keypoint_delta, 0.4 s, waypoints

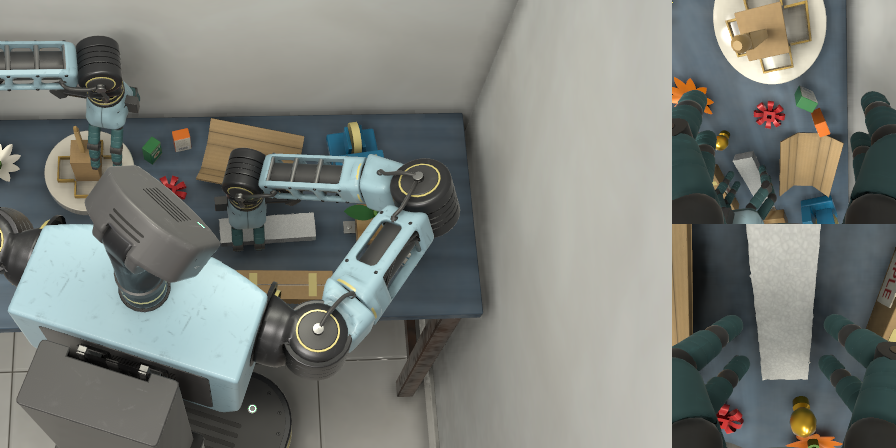R -29 1850 708, 0 100 -1, 10 -1 -100, 60, tips 19 -38 131, 19 38 131, -19 37 131, -19 -38 131. L -252 1717 824, 0 100 0, 16 0 99, 112, tips 19 66 131, 19 -66 131, -19 -66 131, -19 66 131. Base. Camera 2667, 7 93 36, 100 -7 0

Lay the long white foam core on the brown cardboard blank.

R496514498500499497499500506t500500499i500500500m500500500r500500500 L501500500t500500500i500500500m500500500r500500500 B500500500
